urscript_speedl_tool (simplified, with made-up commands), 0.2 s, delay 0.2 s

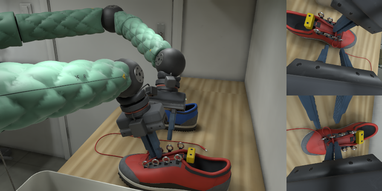R 27 374 525, 34 94 -5, 91 -35 -25, 4. L 45 367 597, -15 83 -53, -96 0 26, 36. Base. Camera 467, 0 38 92, 100 1 0

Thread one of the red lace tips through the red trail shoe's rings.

right: speedl(in_tool([-0.002, 0.000, 0.001, 0.00, 0.00, 0.00]), a=5)
right: rq_move(254)
left: speedl(in_tool([-0.001, -0.001, -0.004, 0.00, 0.00, 0.00]), a=5)
left: rq_move(171)
set_base([0.000, 0.000, 0.00])
